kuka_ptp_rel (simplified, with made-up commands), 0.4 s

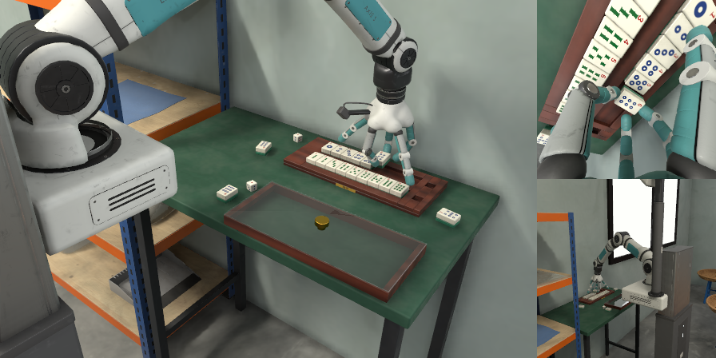R joints 12 57 75 4 42 -2, 723 -130 51, 12 2 -99, 97 -22 11, 39, tips 0 -28 146, 107 -35 134, 17 23 147, -15 21 146, -108 -35 134. Torso joints 697. Base. Camera -209 -632 612, 63 58 -52, 68 -73 1

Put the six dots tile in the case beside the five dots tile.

PTP_REL {A1 0.05, A2 0.86, A3 0.14, A4 0.14, A5 -0.99, A6 -0.45}
GRIP(36.5)
